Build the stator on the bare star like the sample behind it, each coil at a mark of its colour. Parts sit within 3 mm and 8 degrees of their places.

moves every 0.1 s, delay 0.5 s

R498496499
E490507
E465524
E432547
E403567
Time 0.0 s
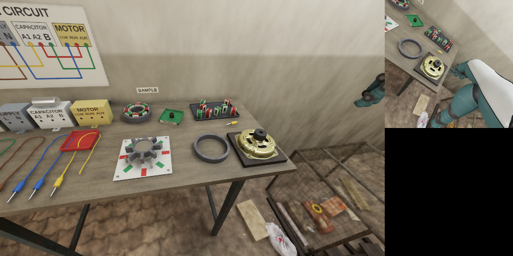C540 R580528289500600500477500597096t515488623i521606624m504606625r487607622l472604602e625542233 E486528

E390575
E398570
E425552
hold
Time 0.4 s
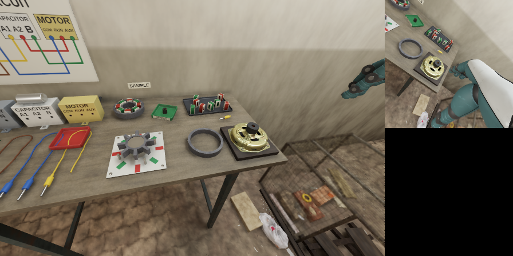C542 R575527295500600500469500595096t515488623i521606624m504606625r487607622l472604602e623540243 E482531

hold
hold
hold
hold
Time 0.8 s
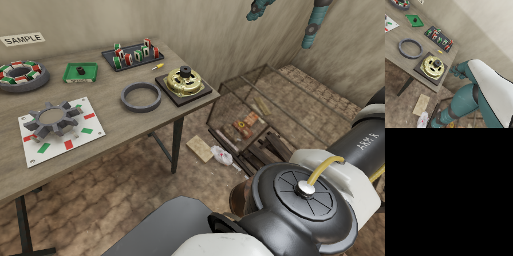C556 R537521325500600500432500574096t515488623i521606624m504606625r487607622l472604602e603535298 E457548

hold
hold
R498495498e498500502
R499492498e499497502
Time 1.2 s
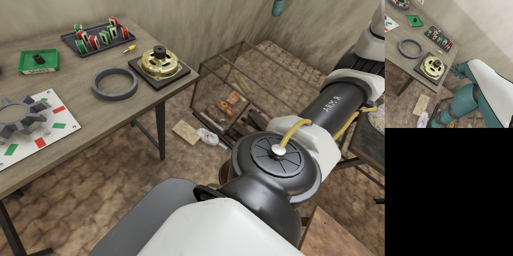C559 R527520329500600500425500567096t515488623i521606624m504606625r487607622l472604602e595534309 E451552

R499487498e499493503
R499482497e498488504
R499477497501500500500e499483504
R499473497e504476497
R499470498e526448461
R498468498500500500500e530436448
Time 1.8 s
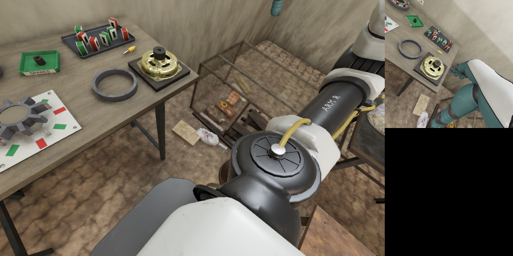C559 R526520330500600500425500567096t515488623i521606624m504606625r487607622l472604602e595535309 E451552

R499469496e516450468
R497473498e504472493
R497476501e502479502
R497477502e502478501
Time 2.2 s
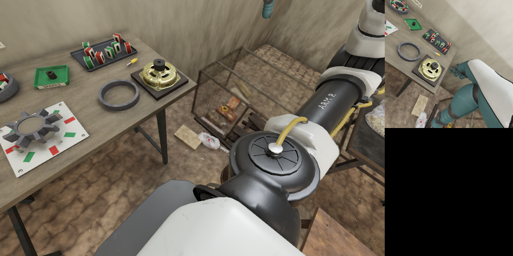C558 R523521333499600501425499566096t515488623i521606624m504606625r487607622l472604602e591537313 E451552

R497477500e501479502
R497476498e502477500
R497475498e502475498
R498475499e502474497
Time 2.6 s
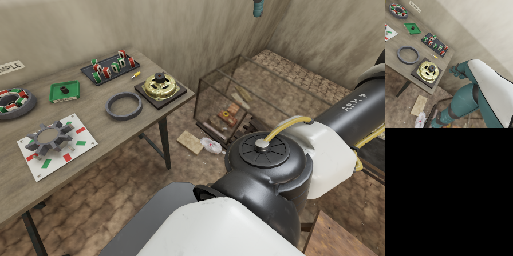C556 R519521336500600501425499566096t515488623i521606624m504606625r487607622l472604602e596525301 E451552

R498477499e502477499
R497478500e501480501
R497478500e501482504
R497477500e501479502
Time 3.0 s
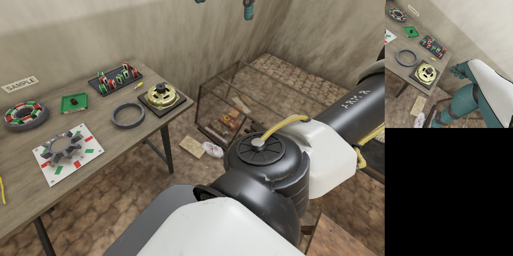C555 R515522339500600501425499566096t515488623i521606624m504606625r487607622l472604602e594524302 E451552

R497477500e501477500
R497478499e501480501
R497479499e500485506
R497478500e500481504
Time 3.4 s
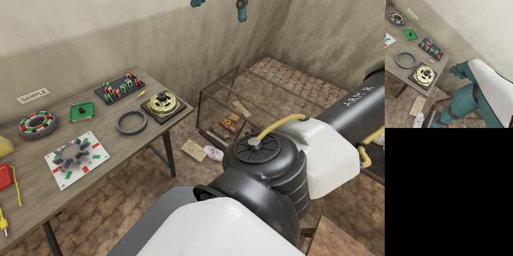C554 R512523341500600501425499566096t515488623i521606624m504606625r487607622l472604602e593521301 E451552

R497478501e500480503
R497479500e500483505
R496480499e500484506
R497479500e500483505
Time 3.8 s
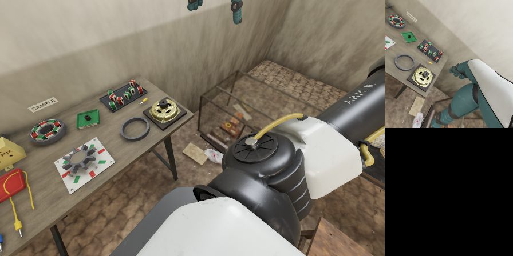C553 R510523343500600501425499566096t515488623i521606624m504606625r487607622l472604602e591519301 E451552

R497479500e500484506
R497480500e499487508
R496483500e499493513
R497486500499500499500e496505523
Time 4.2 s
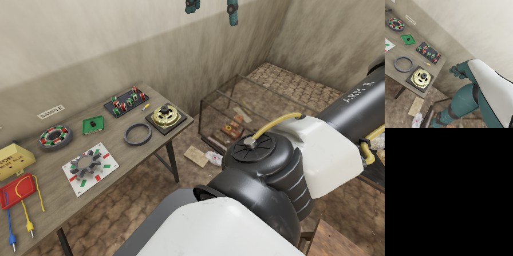C553 R509524344499600501425499566096t515488623i521606624m504606625r487607622l472604602e590519302 E451552

R497491500e497506519
Re498504509
hold
hold
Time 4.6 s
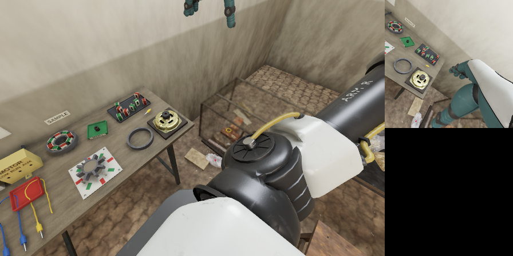C552 R508524345499600501425499566096t515488623i521606624m504606625r487607622l472604602e590519303 E451552

R498496499
hold
B500500501
B499498506
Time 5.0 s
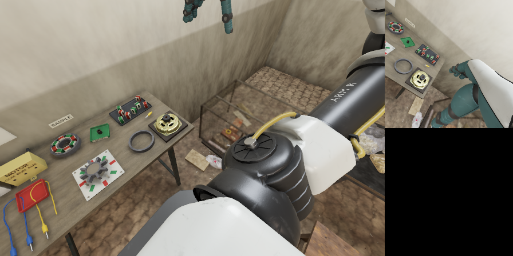C552 R507527345500600500424500566096t515488623i521606624m504606625r487607622l472604602e588523308 E451552

B498495515
B496491526
B494487536
B493484545
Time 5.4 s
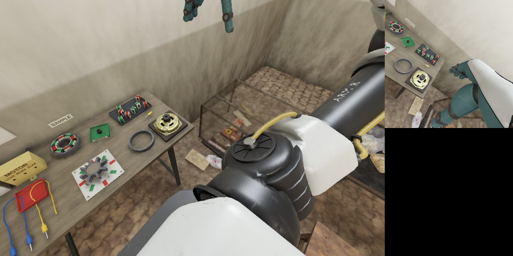C552 R507527345500600500425500566096t515488623i521606624m504606625r487607622l472604602e589522307 E451552

B493481554
B492478562
B491475568
B490474573
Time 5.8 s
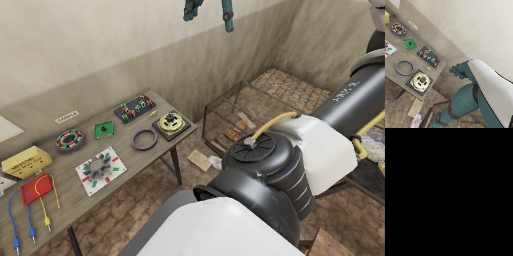C552 R507526346500600500425500566096t515488623i521606624m504606625r487607622l472604602e590522307 E451552

B490473577
B489472581
B489471581
B490471581
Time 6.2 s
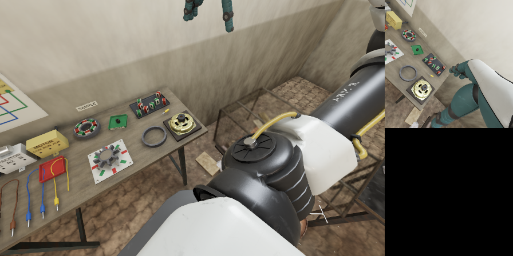C552 R507526346500600500425500566096t515488623i521606624m504606625r487607622l472604602e589522305 E451552

B490472579
B490474575
B491475571
B492477565
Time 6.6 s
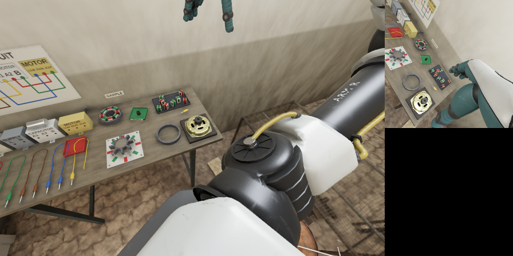C552 R507526346500600500425500566096t515488623i521606624m504606625r487607622l472604602e589522304 E451552

B492479559
B492482552
B494485543
B495489533
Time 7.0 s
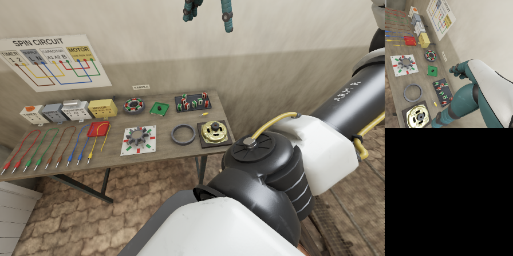C552 R507527346500600500425500566096t515488623i521606624m504606625r487607622l472604602e589522304 E451552

B497492522
B498496511
hold
hold
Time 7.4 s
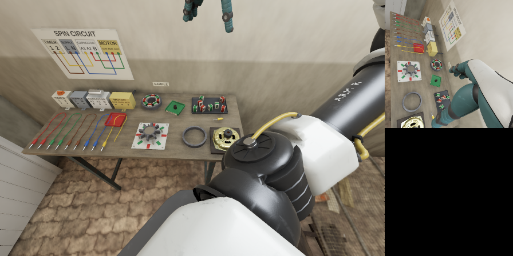C552 R507527345500600500425500566096t515488623i521606624m504606625r487607622l472604602e589521304 E451552

hold
hold
hold
hold
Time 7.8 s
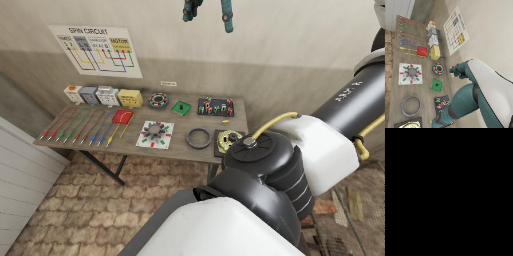C552 R507527345500600500425500566096t515488623i521606624m504606625r487607622l472604602e589521306 E451552

R496498500
R494500501
R491502503
R488504506
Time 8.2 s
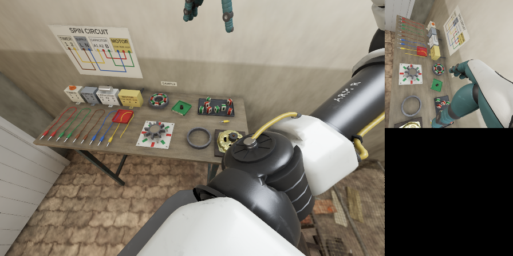C552 R507526346500600500425500566096t515488623i521606624m504606625r487607622l472604602e589522307 E451552

R485506509500500501500
R482508511
R479511512500499501500
R477514513499499502500
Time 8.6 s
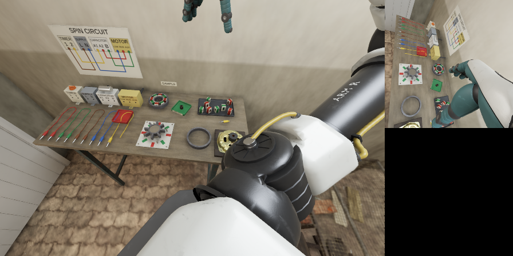C552 R506527346500600500424500566096t515488623i521606624m504606625r487607622l472604602e588522308 E451552

R475517514499499502500
R472521515500499503500
R471524514500499503500
R469528513499498503500
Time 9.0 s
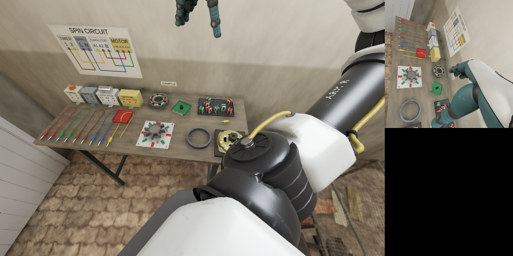C552 R501531350499600500424500565096t515488623i521606624m504606625r487607622l472604602e586523311 E451552

R468531512498498503500
R468534510498498505500
R468537508498499506500e485537522
R468542507497499506500
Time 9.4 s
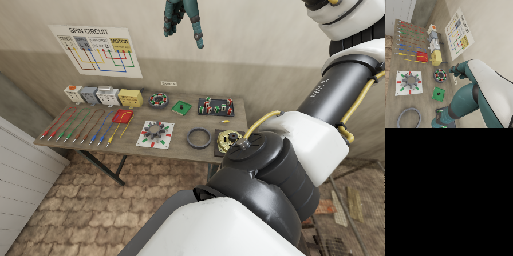C552 R491540356495600498423497564096t515488623i521606624m504606625r487607622l472604602e582527319 E451552

R471544505498499505500
R473545501498499506500
R476544499499500507500
R480542500501501507500e494537502
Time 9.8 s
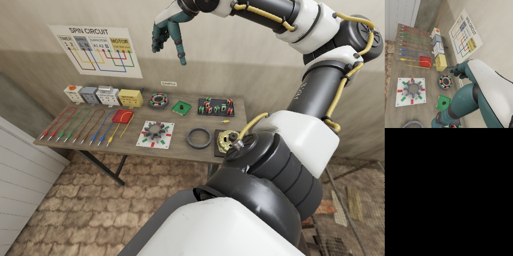C552 R479555361489599495422495562096t515488623i521606624m504606625r487607622l472604602e577535326 E451552

R484536501504502506500
R489531500506503505500e503519498
R491524500506503505500e504513494
R493522499505504506500e504515493
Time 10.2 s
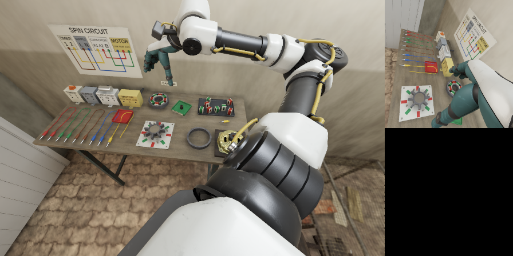C552 R467575363481598491421491561096t515488623i521606624m504606625r487607622l472604602e573546331 E451552

R495525499502507508500e505523492
R498524501499510509500e506524490
R501524503496513510500e506525487
R504525504493516512500e507527485
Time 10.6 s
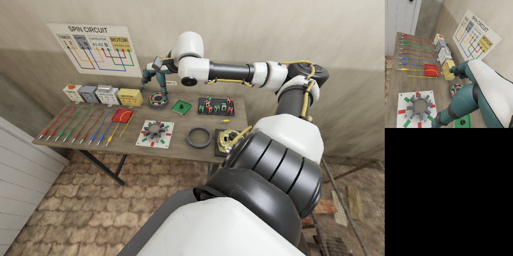C552 R462589363473596497425481563096t515488623i521606624m504606625r487607622l472604602e572559331 E451552

R507525504492517512500e508526483
R509525502491517512500e509525481
R511525500492516512500e509523479
R513525498492515511500e510520478
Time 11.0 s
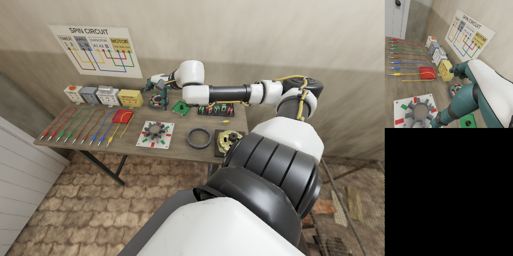C552 R461601364461592502435471571096t515488623i521606624m504606625r487607622l472604602e574567328 E451552

R514525496492514511500e510517477
R514523493493513510500e510515478
R514523491493512509500
R514521490493511509500
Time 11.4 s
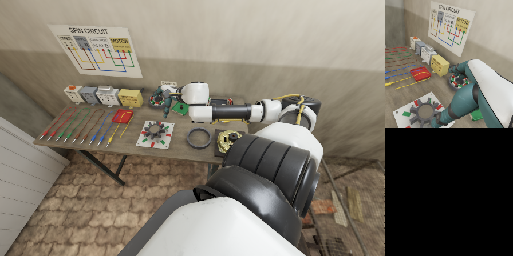C552 R464611365446584503460472587096t515488623i521606624m504606625r487607622l472604602e577578321 E451552

R513519491494510508500
R512518492494509508500
R511516492494509508500
R510514493494508506500
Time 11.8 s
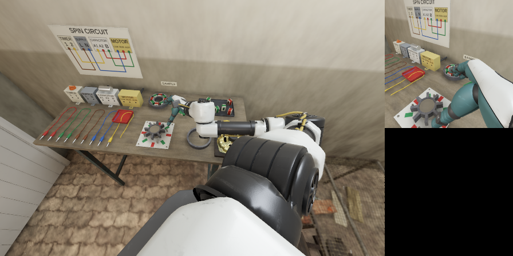C552 R470622364434575506483477596096t515488623i521606624m504606625r487607622l472604602e581587311 E451552

R509512494494507506500
R508511496494507506500
R507510497495506505500
R505507497496505504500
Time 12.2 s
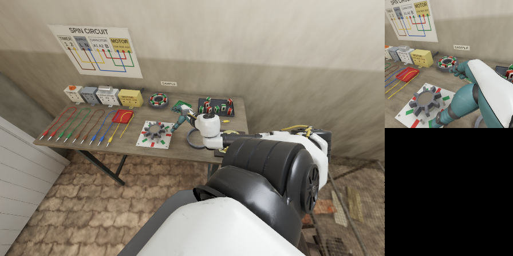C552 R477630360426567510500485599096t515488623i521606624m504606625r487607622l472604602e585592302 E451552

R503505497497504503500
R502504498497503502500
R501503498498502502500
hold
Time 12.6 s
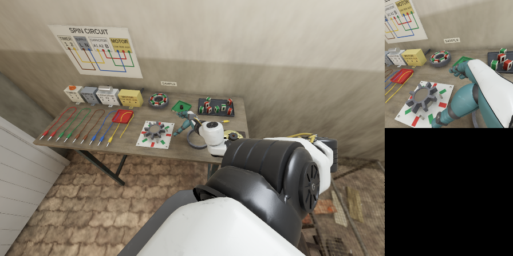C552 R481635358422561513512494599096t515488623i521606624m504606625r487607622l472604602e587593296 E451552

R498500500
hold
hold
hold
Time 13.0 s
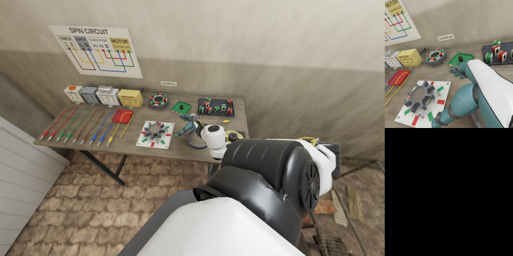C552 R483637357420558515517499598096t515488623i521606624m504606625r487607622l472604602e587594293 E451552

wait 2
Ri499500500m500491500r500498500
Ri497500500m500470494r500475500l501490505
Ri495500500m501448474r501445484l504460505
Rm502451454r502442458l507438483
Ri497500500m502472459r502465448l506450456
Rm501492477r501490464l503479457
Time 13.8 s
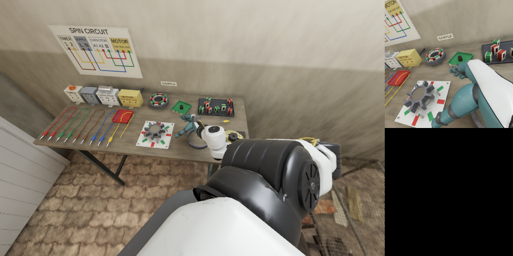C552 R484637357419557515518500598096t515488623i521606624m504606625r487607622l472604602e587594292 E451552

Rl500499478
Rm500500498l500501494
R500500501500501499500t500506501i500489501l500500496
R510502508499504495500t500512501i500484501
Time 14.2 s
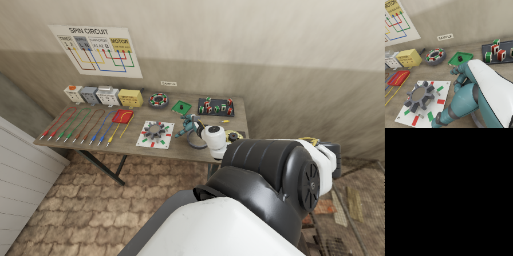C552 R484637357419557515518500598073t515488623i516604624m505547588r489544591l478548596e587594292 E451552

R520504515498508492500t500515501i500486501
R525504520497514489500t500513500i500487500
R527504521496519487500t500512500i500487500
R525504518495521486500t500513500i500488500
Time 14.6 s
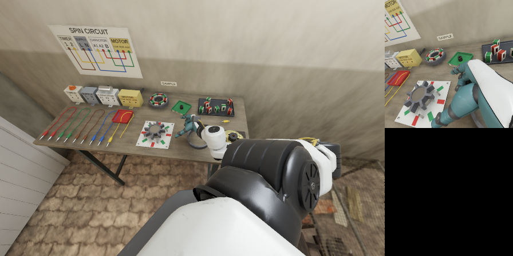C552 R484637357419557515518500598071t515488623i515604624m506544575r490540567l478539563e587594292 E451552

R522504516494521487500t500512500i500490500
R520504514492521488500t500510500i500495500
R520504515492521488500t500499500r500500499
R520504517491521488500t500504499i500492499m500500498r500500498l501501499
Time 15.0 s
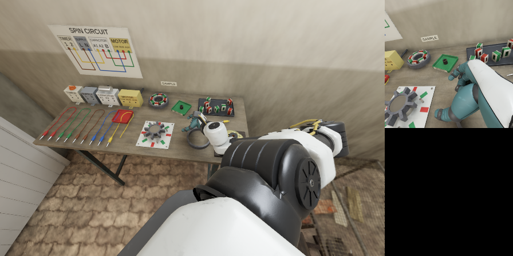C552 R493640364430567524533500594043t515505624i515584625m506544575r490540567l478539560e589584302 E451552

R521505519488520488500t500503500i500498500m500500499r501500500l501500500
R526506523485518487500t500505499i500496499r501500500l500500499
R532506527482513485500t500502500i500503500m500500501l500500501
R536507531480503483500
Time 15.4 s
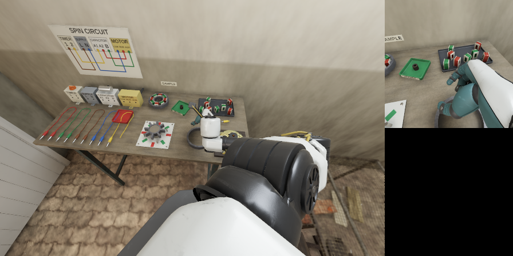C552 R505642372453581535560500580024t515519624i515573625m506544575r490540567l478539560e584595298 E451552

R537506531481494484500
R534505527484488486500
R529504523487485487500
R526505520489483488500
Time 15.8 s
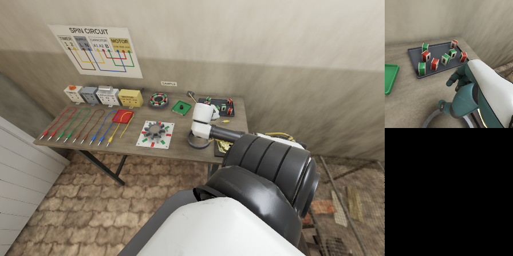C552 R517645381478594528579500561019t515522624i515569625m506544573r491540566l479539559e573604302 E451552

R523505518491483489500l500500499
R523504518492485489500
R524505519493487489500
R525506519494489489500
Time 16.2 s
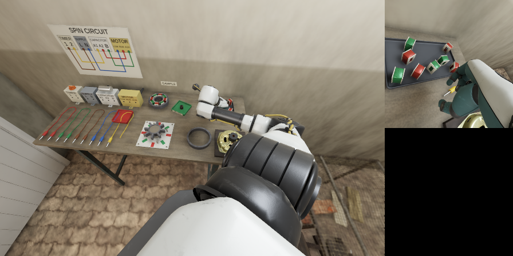C552 R533649392499600501573500569020t515522624i515572625m506544574r491540566l479539560e572595314 E451552

R524505518495491490500
R521504515497495493500
R515502511499498495500
R508500505
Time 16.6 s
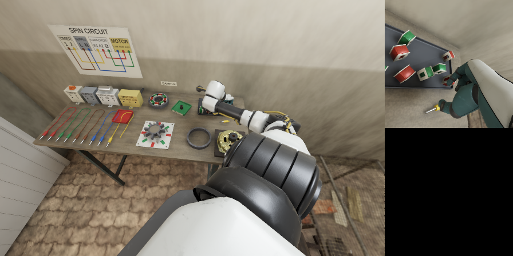C552 R545651400516598488555501583020t515522624i515572625m506544574r491540566l479539559e569595317 E451552

hold
hold
R499498499500500500500
hold
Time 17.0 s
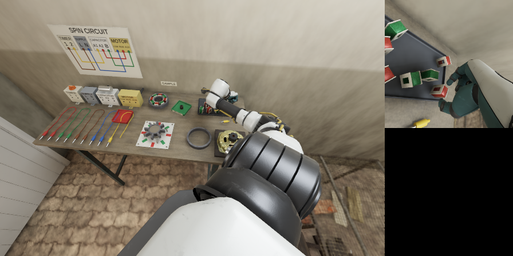C552 R555654407529594484546501589020t515522624i515572625m506544574r491540566l479539559e563598318 E451552

hold
hold
hold
R499497498
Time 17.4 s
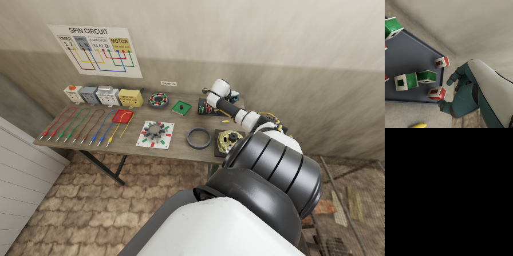C552 R556654408531594484546500589020t515522624i515572625m506544574r491540566l479539559e562599319 E451552

R499496498
hold
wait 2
R500506498
R500514497i500501500
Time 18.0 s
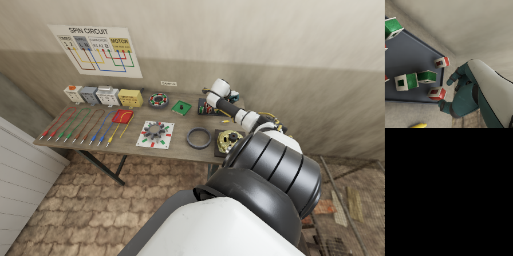C552 R556654408531594484546500589020t515522624i515572625m506544574r491540566l479539559e562599319 E451552

R501515497500501500500t500504500i500497500
R501511498
R501507498t500510500i500490500
R501503498t500501500i500499500
Rt500505499i500495499m500500499r499500499l500500499
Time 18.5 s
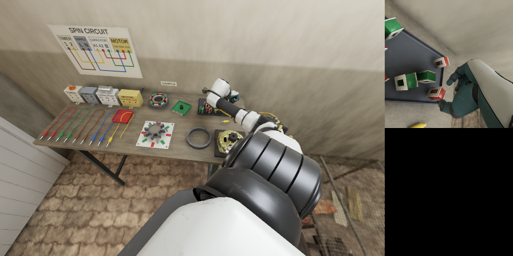C552 R556655408531594484546500589020t515522624i515572625m506544574r491540566l479539559e561599318 E451552

Rt500510497i501490497m500500497r499500497l501500497
Rt501512497i502488497
R499495499t501513497i502488497m500500497r500500497l501501497
R498483499m500500497r500500497
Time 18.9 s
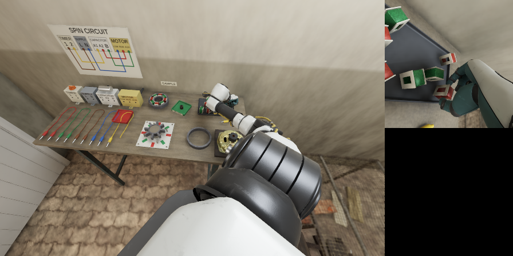C552 R557661407531594483547500588013t515527624i515568625m506544574r491540566l479539559e559603317 E451552

R495471498i501488497m500500497l500500498
R481467494501498500500m500500497r500500497l500500498
R464471489500497500500
R451481485500497500500m500500497r500501497l500501498
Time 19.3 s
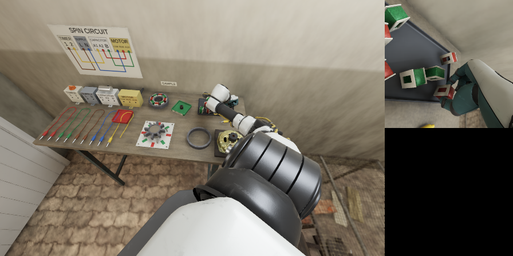C552 R557661407530594483547500588011t515529624i516565625m506544572r490540563l479539557e559603317 E451552

R443490484500497500500
R441495484499497500500m500500497l500501498
R440496484499496500500m500501498r500501499
R441496483500496500500
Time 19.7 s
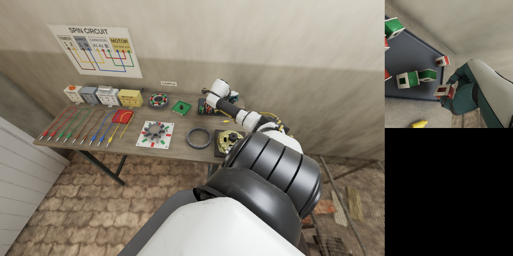C552 R554652406531594485546500589010t515530624i516566625m506544568r490540560l479540554e563598318 E451552

R441496483500495500500
R441495483500495500500m500501499r500501499l500501500
R442496483500495500500
R442496483500495500500
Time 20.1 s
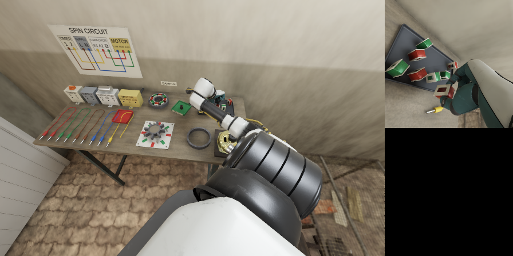C552 R532647400531594486542500591010t515530624i515566625m506544565r490541557l478541552e550608317 E451552

R442496483500495500500
R442495483500495500500
R442495483500495500500
R442495483500495500500
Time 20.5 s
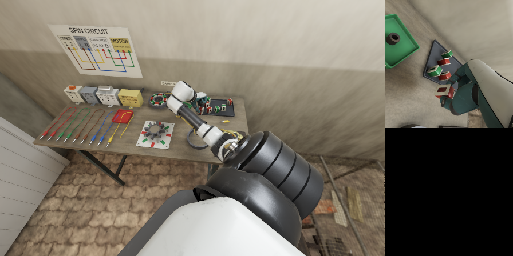C552 R507646394532594488535500594011t515530624i515566625m506545563r490542557l478541551e527618312 E451552

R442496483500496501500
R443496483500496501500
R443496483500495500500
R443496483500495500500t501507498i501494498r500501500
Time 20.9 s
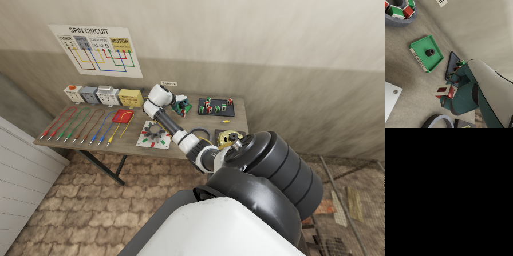C552 R482645387533594490528500596011t515530624i515566625m506546562r490542556l478542551e505619306 E451552

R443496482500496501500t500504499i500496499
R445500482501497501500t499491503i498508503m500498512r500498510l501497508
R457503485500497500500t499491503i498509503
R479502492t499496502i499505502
